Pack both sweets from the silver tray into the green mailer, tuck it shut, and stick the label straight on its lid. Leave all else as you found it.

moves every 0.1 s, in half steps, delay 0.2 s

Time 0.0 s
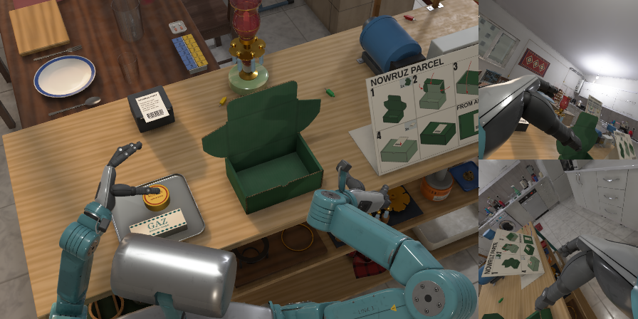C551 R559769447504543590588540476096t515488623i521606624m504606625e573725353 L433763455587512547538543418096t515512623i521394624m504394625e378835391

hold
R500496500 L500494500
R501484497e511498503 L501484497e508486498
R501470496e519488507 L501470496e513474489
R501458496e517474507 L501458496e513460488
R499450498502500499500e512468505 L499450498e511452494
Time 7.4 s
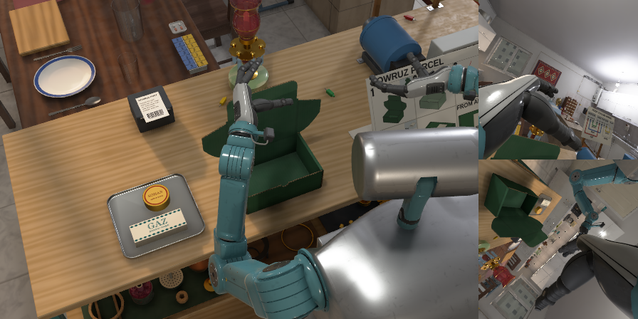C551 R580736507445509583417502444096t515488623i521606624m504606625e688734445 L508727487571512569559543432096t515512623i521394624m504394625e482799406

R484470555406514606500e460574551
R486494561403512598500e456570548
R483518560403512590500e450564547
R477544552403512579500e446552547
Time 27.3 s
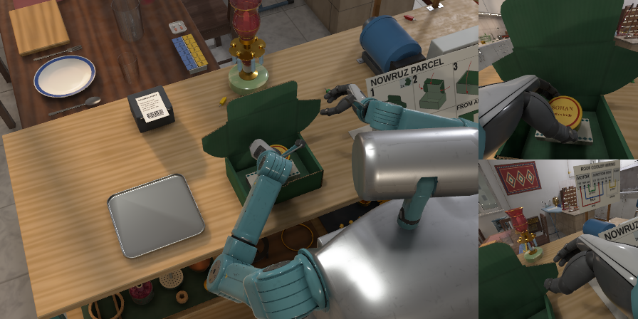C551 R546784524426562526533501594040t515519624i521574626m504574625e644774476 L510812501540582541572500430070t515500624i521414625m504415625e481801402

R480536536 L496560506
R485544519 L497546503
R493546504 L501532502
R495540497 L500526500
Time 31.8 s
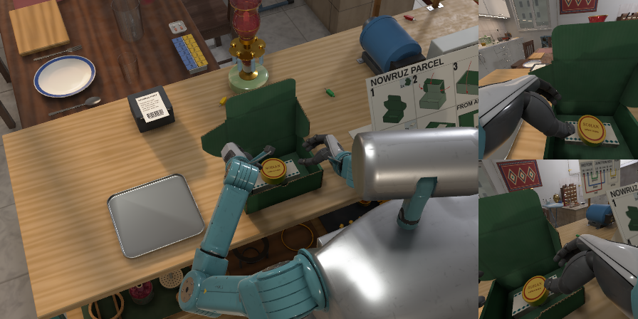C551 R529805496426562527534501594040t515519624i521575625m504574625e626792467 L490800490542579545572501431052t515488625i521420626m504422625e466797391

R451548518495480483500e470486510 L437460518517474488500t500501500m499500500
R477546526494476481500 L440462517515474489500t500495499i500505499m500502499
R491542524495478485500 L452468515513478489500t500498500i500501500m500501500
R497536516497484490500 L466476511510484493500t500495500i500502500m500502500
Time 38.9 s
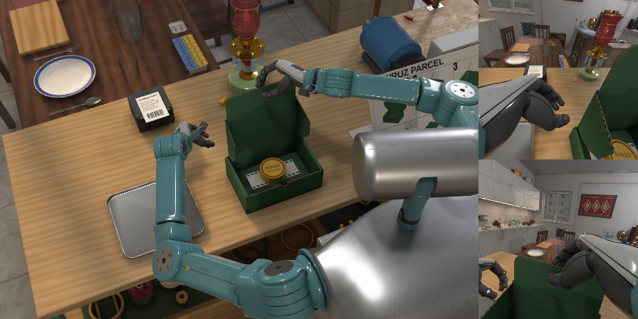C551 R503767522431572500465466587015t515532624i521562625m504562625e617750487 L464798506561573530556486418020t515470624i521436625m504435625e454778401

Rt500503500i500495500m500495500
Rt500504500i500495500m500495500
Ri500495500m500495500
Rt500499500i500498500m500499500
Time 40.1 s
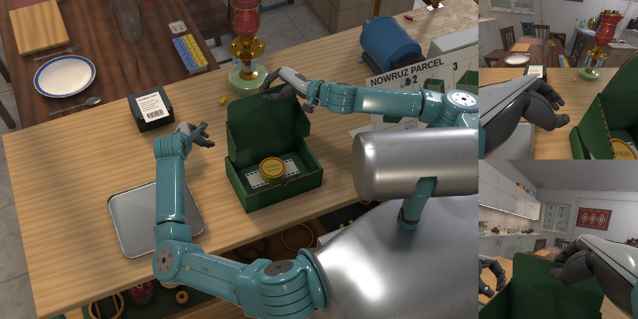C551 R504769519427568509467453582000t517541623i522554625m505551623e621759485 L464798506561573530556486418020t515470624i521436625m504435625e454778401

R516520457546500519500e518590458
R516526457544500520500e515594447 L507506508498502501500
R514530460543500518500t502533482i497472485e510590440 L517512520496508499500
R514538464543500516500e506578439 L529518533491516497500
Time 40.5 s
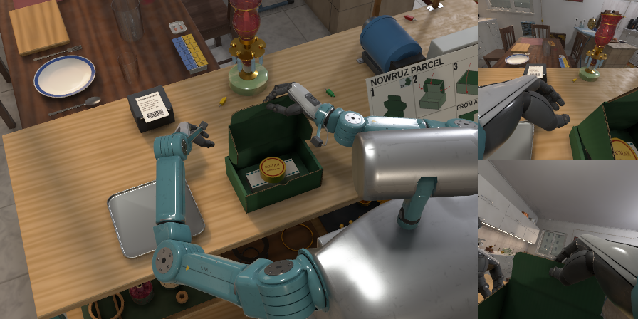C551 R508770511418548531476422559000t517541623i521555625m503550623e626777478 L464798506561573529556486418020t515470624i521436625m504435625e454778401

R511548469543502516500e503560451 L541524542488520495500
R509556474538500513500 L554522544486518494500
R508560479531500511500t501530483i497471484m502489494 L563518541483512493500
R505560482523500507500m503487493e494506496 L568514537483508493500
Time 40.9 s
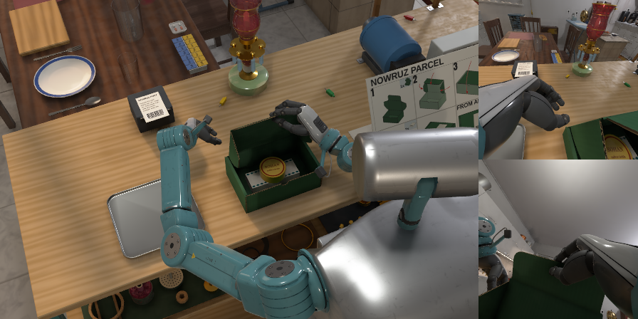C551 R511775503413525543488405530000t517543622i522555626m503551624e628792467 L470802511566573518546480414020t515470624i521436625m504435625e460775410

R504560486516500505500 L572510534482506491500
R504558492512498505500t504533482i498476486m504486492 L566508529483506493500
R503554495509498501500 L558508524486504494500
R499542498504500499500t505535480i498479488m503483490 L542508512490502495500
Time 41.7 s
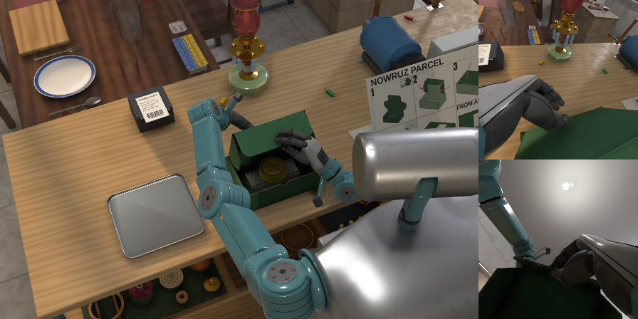C551 R514790497412503547499400505000t513540623i521551624m507556625e625796464 L495806521574567496534458416020t515470624i521436625m504435625e478765430

hold
Rt506534481i498480489m498482490
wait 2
L499502503
R497514505496500495500t508534481m499481489
L499500503
R500516506
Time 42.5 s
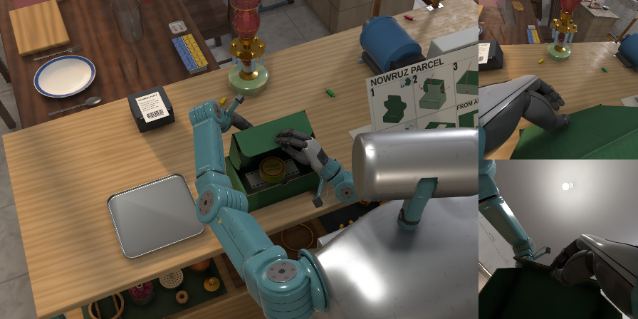C551 R514790497412503547500400505000t513540623i521551624m506556625e625796464 L495806520574567496534458416020t515470624i521436625m504435625e477766429

L499502503
Rt509531484i499483491m501483491
Rt508524489i499487494m501485493 L502502499
R502516506t505516494i500492497m500490496 L503502497501500502500
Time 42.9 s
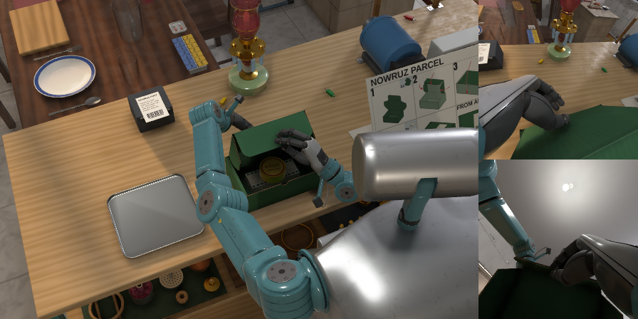C551 R513790496411502546500400504000t512540623i521551624m504557626e625796464 L495806520574567496534458416020t515470624i521436625m504435625e478766429

R505516503t500505499i500497499m498497499 L501504496503500501500
R511516503t499500500i500500499m499500500 L501502496
R509518503t499499499i499500499m499501499 L501502497503500501500t499501501
R505520503t500498499i500500499m500500499 L501502497503500501500
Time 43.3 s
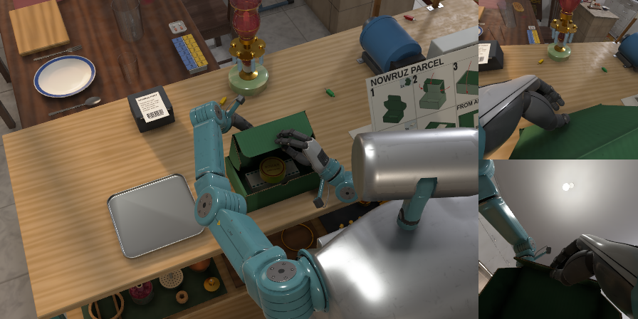C551 R514791496411503546499400505000t513540624i521552625m505557626e625796464 L496806519573568497534459416019t516470624i521436625m504435625e476768428

R503522501t500498500i500501500m500500499 L501502497503500501500
R502522499t500494500i500506500m500503498 L503502497503500501500t498502500
R503524497t501488501i500514500m500508498 L503502495505500503500
R504526492497502497500t502489501i500516500m500508498 L504502492507500502500t498503500
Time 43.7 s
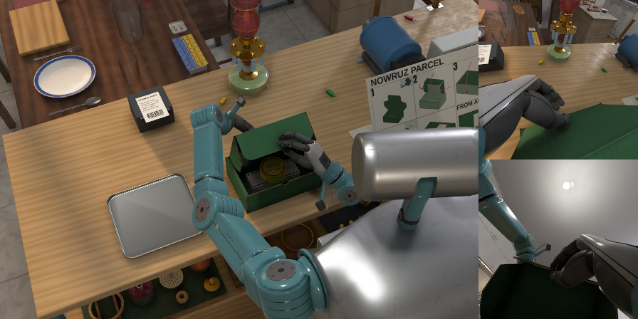C551 R515794496411504546498400506006t512537623i521555625m504563627e626797463 L496807519573569498535461415019t516469625i521436625m504435625e475770426

R505526490495500497500i500514500m500505498 L503504491507500502500
R505528490493500498500i500505500 L505504490507500502500t498504501
R506532487488500495500t501498500i500498500m499497498 L505506490509500503500t498505501
R509534482482502491500i500496501m499494499 L506506487512500505500t498506501
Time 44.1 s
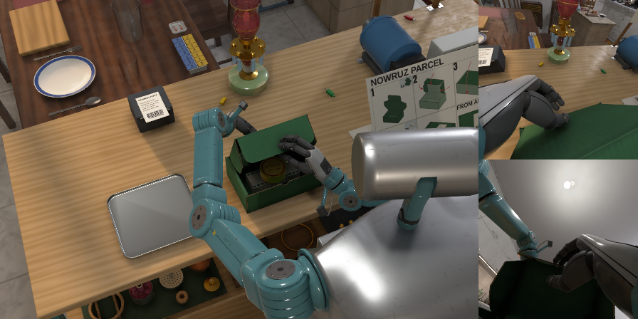C551 R516797494412505546497400507030t514527624i521570625m504575626e627798462 L496807518572570501535465413018t516468624i521436625m504435625e473774423

R509532482480502490500m499492499 L506506486512500505500
R510532484478500490500m499491499 L506506486512500505500t498506501
R508532487478500490500m499491499 L505508488512500505500t498506501e484516476
R506532487478502490500m500492499 L505508488512500505500
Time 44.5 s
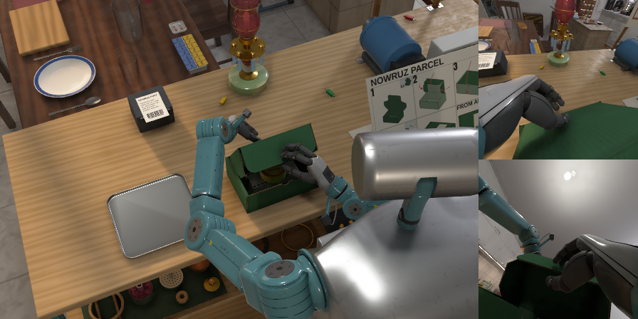C551 R518803489412514545493402517033t515524624i521570626m504576625e630800458 L497807515569572508537474411018t515469624i521436625m504435625e470779417

R506532487478502490500m500494499 L505508488510502505500
R507532489479500492500m500495500 L505508490510502505500
R504532492480500492500 L505508490511500503500
R503532495480500492500m499499501 L505508490511500503500
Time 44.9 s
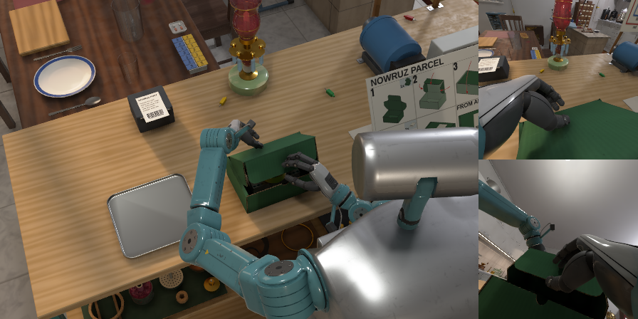C551 R520809485413526543487406531030t515524624i521570626m504568624e634802455 L498809513566573514537483409021t515472625i521436625m504435625e467783412

R503530495480500492500m499501501 L503508491510500505500t499502500
R503530495482500491500m500503501 L504508492510500505500
R501528497485500492500m500504501 L504510492509500503500t499501500
R502526499486502494500m500504501 L502508493509500501500t500501500
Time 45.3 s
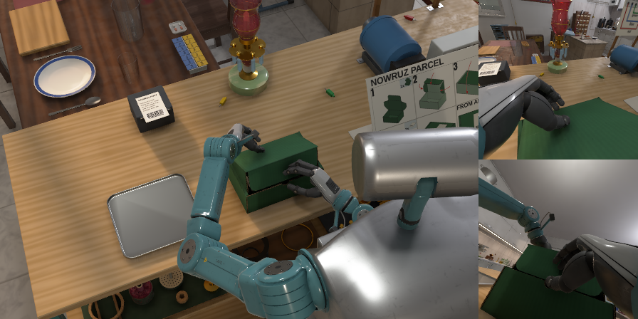C551 R520815483414534539483411542028t515524624i521570626m504565624e636803452 L499810511564574519538491408022t514473625i521436625m504435625e466786408

R500524500486500494500m500505502 L502508493509500501500t500501500
R501522496488500495500 L502510493509500503500t500501500
R507512481m499504501 L504512492513500506500
R517498467m499504501 L506518492518500509500
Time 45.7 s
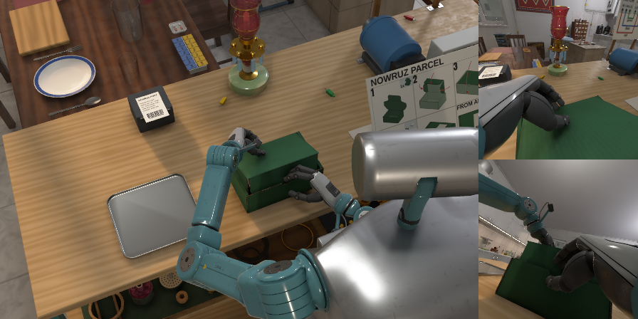C551 R521821481416543534479417552029t515524624i521570626m504568625e637804450 L500812509562574525538500407021t515471624i521436625m504435625e466789404

R536478469492500496500m500499500 L505524490522500510500t498502501
R552460485487500494500 L505526490524500509500
R557450507486500494500e564462517 L504524492521500508500
R554450525486500494500e558452530 L503520495517500507500
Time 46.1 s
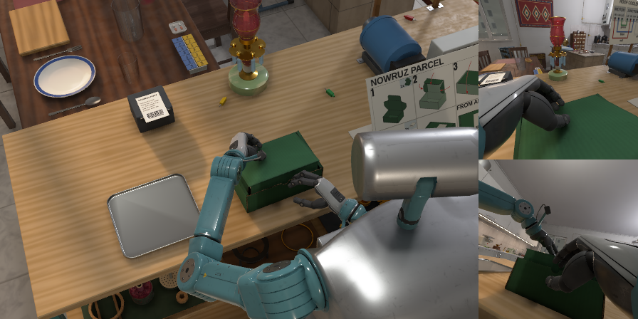C551 R526820476417546532477420556031t515524624i521569626m504571626e642804448 L500815508558574535537514408020t516471624i521436625m504435625e466794398

R541460525486500496500 L501512497
R528474516491500497500
R514486510
Lt497504500
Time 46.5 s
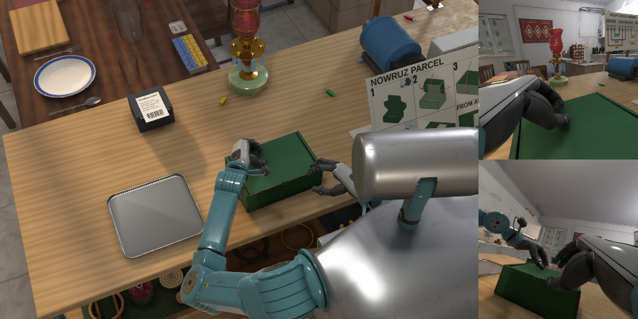C551 R536811478420553528474427563030t515524624i521569626m504569626e654796452 L501817507555572543536526411019t516470624i521436625m504435625e467797394

Lt496504500
Lt496505501
hold
Lt495505501
hold
R499502503
Lt495506501
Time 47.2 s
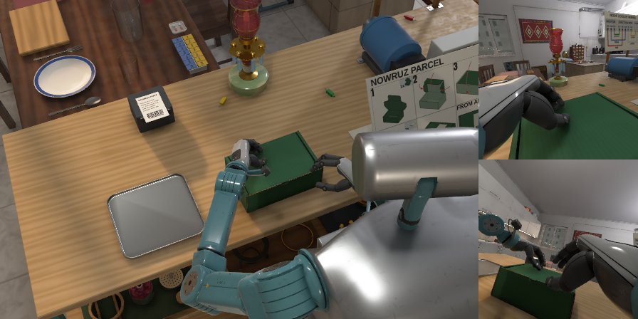C551 R539808480420554526474429565030t515524624i521569626m504569626e656794453 L501817507555571544536527411019t516469624i521436625m504436625e467797394

hold
hold
R502494512490500495500t500503500i500496500m500496500 L500482500t495506501
R502486525480500490500t500504500i500494500m500494500 L492458496499498496500t494509501i500498500m500498500
R500478540467502483500t500504500i500494499m500494499 L464454484499486484500t499504500
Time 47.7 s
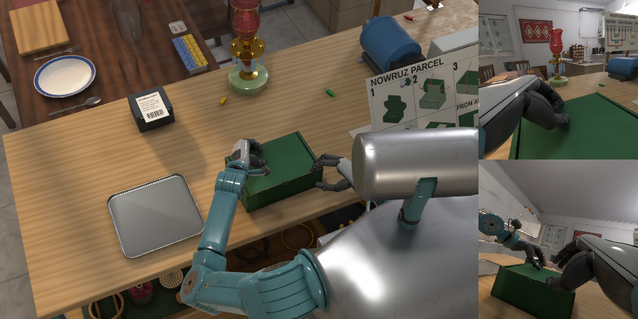C551 R539808480420554526474429565030t515524624i521569626m504569626e656794453 L501817507555571544536527411019t516470624i521436625m504436625e467797394

R502474552457502476500t500504500i500494499m500494499 L435474466494474468500t503499499
R503470556452502473500t500504500i500495500m500494500e488408580 L415496456493466458500t504496499
R502470558449502472500t500504500 L410506455492464456500
R504470558449502472500t500504500i500496500m500495500 L410512453492464454500
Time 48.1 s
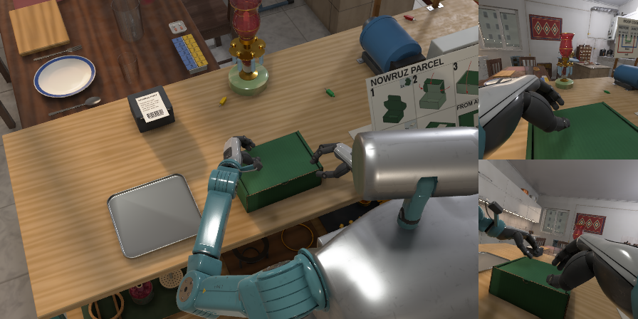C551 R539805486426565516468445577020t515528624i521563625m504563625e655784464 L496810504557568546545522413027t512477625i521434625m504434625e465798389

R502472554454502475500t500504500i500495500m500495500 L409512451491462452500
R502478539465502482500t500504500i500495500m500495500 L411512451491460452500
R502484525475500489500t500504500i500495500m500495500 L411512451492460454500e501506449
R502492512487500494500t500504500i500495500m500496500 L409514451492462454500
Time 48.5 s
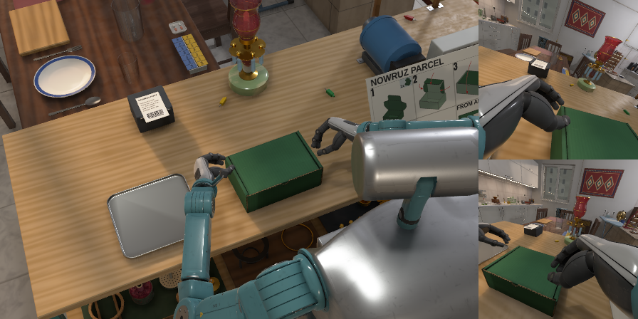C551 R540799499443581487462488592008t515534624i521557625m504556625e651765477 L474811493563548561572493431024t515473624i521434625m504434625e464801375

Rt500504500 L409512451491462452500
Rt500504500 L408512450491462452500
Rt500505500 L408512450492462454500
Rt500502499i500497499m500499499 L409512451492462454500
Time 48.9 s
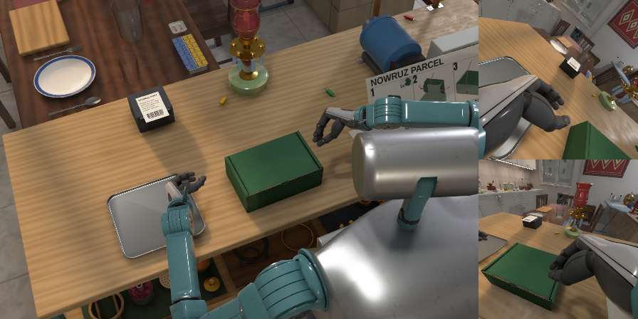C551 R541797502447582478462500592000t515538624i521552626m504551626e648760480 L456812484558532575581465452024t515473624i521434625m504434625e464802365

Rt500506498i500495498m500498499 L409512451492460454500
L409510451491460452500
Rt500504499i499497499m500499500 L411510453491462452500
Ri499497499 L414508454490462455500
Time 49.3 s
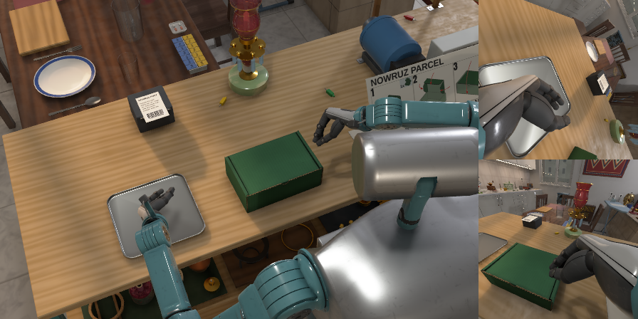C551 R541797502447582478462500593000t515540624i521551626m504550625e648760479 L433815472540517590571432481024t515473624i521434625m504434625e464802360

L414508454490462455500
L414508454491462452500e473478509
L414508454491462452500
L417506457490462457500
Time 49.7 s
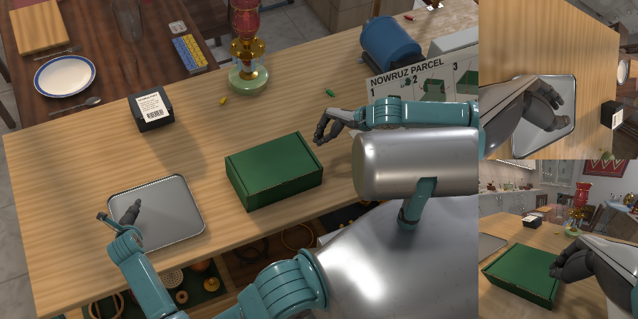C551 R541797502447582478462500593000t515541624i521551626m504549625e648760479 L415816463521513597548412501024t515473624i521434625m504434625e461799360

L423506462492466461500
L440504469495474470500
L460502479496484480500
L480502490497492490500
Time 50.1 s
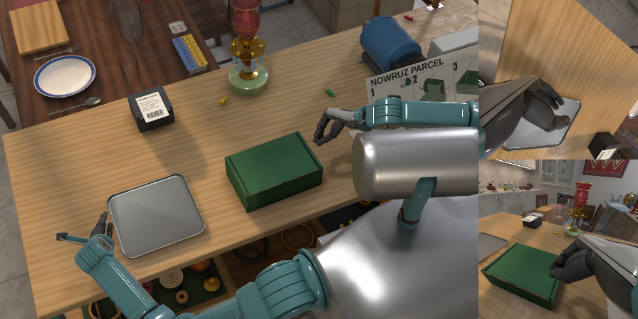C551 R541797502447582478462500593000t515541624i521551626m504549625e648760479 L394818453496516599509402517024t515473624i521434625m504434625e455794364

hold
hold
hold
hold
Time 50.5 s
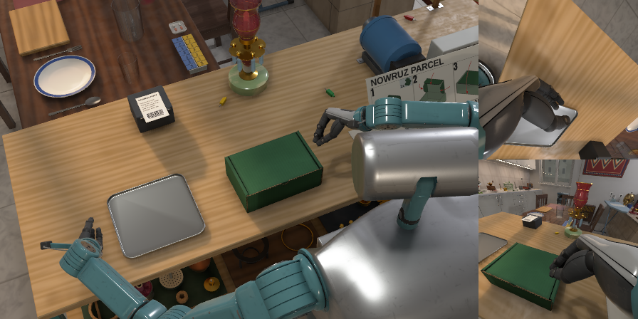C551 R541797502447582478462500593000t515541624i521551626m504549625e648760479 L388818450490519598498402519024t515473624i521434625m504434625e452791366

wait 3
B500501497
B501505488
B502511475
Rt500503499i500497499 B504517462
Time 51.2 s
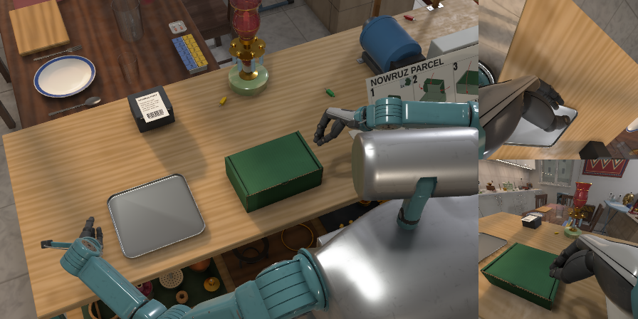C551 R541797503447582479463500593000t515541624i521551626m504549625e649760479 L389818451491519598499402519024t515473624i521434625m504434625e452791366

R497500499 B505521451
B506525442
R500500500 B507528434
Rt501503499 B507530430
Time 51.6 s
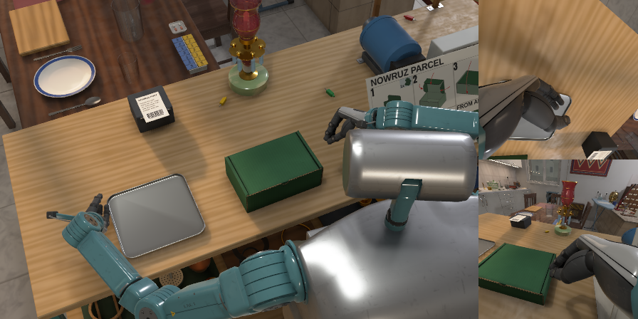C551 R550797504445582486475500597000t515541624i521551626m504549625e653760469 L392819473504519598501402519024t515473624i521434625m504434625e445791378

B507530428
B507529429
B507528433
B507526440
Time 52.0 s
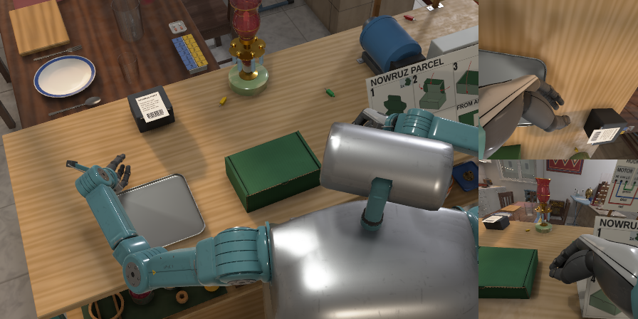C551 R565797503443582498497500600000t515541624i521551626m504549625e657760447 L404819508525519595505402518024t515473624i521434625m504434625e435791403

B506522449
B504517460
B502511472
B501506485
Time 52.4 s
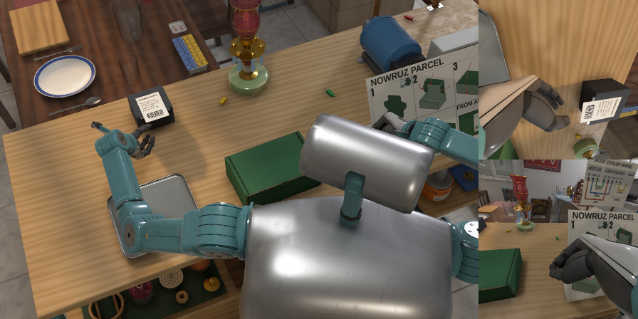C551 R576797501444582508515500599000t515541624i521551626m504549625e657760428 L418819534542519589508402517024t515473624i521434625m504434625e431791427

hold
hold
hold
hold
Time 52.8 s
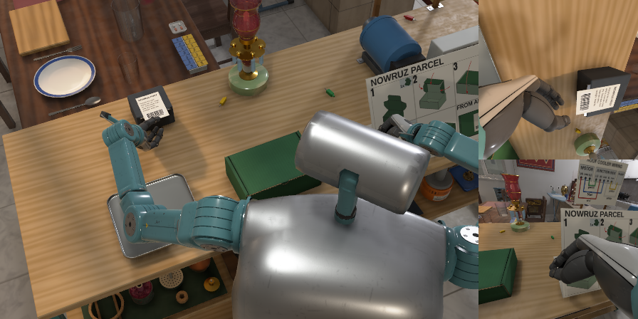C551 R579797500444582511519500598000t515541624i521551626m504549625e657760422 L423819539545519587509402517024t515473624i521434625m504434625e431791434

hold
L495514512
L490524528t500498500i500502500m500502500
L492522540t500497500m500501500
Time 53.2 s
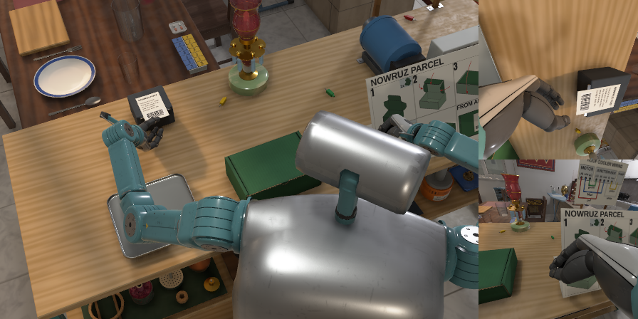C551 R579797500444582511518500598000t515541624i521551626m504549625e657760423 L423819539545519587509402517024t515473624i521434625m504434625e431791434

L495514544498498501500t500499500i500501500m500502500
L496508539t500496499i500502499
L498504532t501491498i500505499m500503499
L498502526500500500500t500497500i500503500m500504500
